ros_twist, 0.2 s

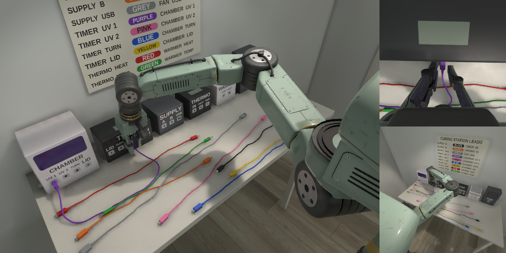R 782 153 55, 20 0 -98, 2 -100 0, 22. Base. Camera 156 394 647, 61 -48 -63, -63 -77 -3

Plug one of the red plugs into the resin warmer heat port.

twist: {linear: {x: -0.014, y: -0.007, z: 0.086}, angular: {x: 0.00, y: 0.00, z: -0.08}}
gripper: {position: 0.022}
cmd_vel: {linear: {x: 0.000, y: 0.000}, angular: {z: 0.00}}
